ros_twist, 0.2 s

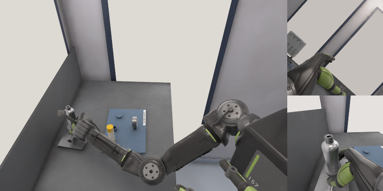R 517 -651 72, 45 -44 -78, -69 -73 1, 59, tips 15 9 124, 24 83 125, 6 83 125, -10 42 56, -22 42 51. L 354 -22 503, 17 -98 -2, -96 -16 -23, 96, tips 15 12 123, 21 -106 124, 4 -106 125, -13 -107 122, -28 -104 102. Base. Camera 527 105 851, -33 -68 -65, -90 44 0

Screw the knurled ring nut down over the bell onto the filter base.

right_twist: {linear: {x: -0.002, y: -0.005, z: 0.005}, angular: {x: 0.03, y: -0.01, z: 1.44}}
right_gripper: {position: 0.060}
right_thumb: {thumb_x: 0.000, thumb_y: 0.000, thumb_z: 0.000}
right_index: {index_x: 0.000, index_y: 0.000, index_z: 0.000}
right_middle: {middle_x: 0.000, middle_y: 0.005, middle_z: 0.000}
right_ring: {ring_x: 0.002, ring_y: -0.003, ring_z: 0.007}
right_little: {little_x: 0.000, little_y: 0.000, little_z: 0.000}
left_twist: {linear: {x: -0.001, y: 0.002, z: 0.000}, angular: {x: 0.00, y: 0.00, z: 0.00}}
left_gripper: {position: 0.096}
left_thumb: {thumb_x: 0.000, thumb_y: 0.000, thumb_z: 0.000}
left_index: {index_x: 0.000, index_y: 0.000, index_z: 0.000}
left_middle: {middle_x: 0.000, middle_y: 0.000, middle_z: 0.000}
left_ring: {ring_x: 0.000, ring_y: 0.000, ring_z: 0.000}
left_little: {little_x: 0.000, little_y: 0.000, little_z: 0.000}
cmd_vel: {linear: {x: 0.000, y: 0.000}, angular: {z: 0.00}}
